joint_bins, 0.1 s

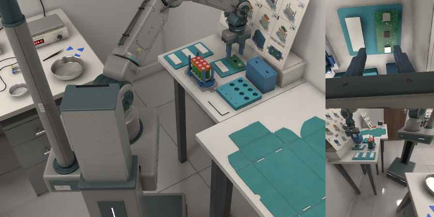R joints 28 56 -28 73 27 58 -86, 512 -439 873, -2 0 -100, 43 -90 -1, 48. Torso joints 525. Base. Camera -835 -232 1899, 71 6 -70, 2 -100 -6

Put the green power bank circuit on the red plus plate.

129 132 127 125 131 127 128 112 128 128 128 128
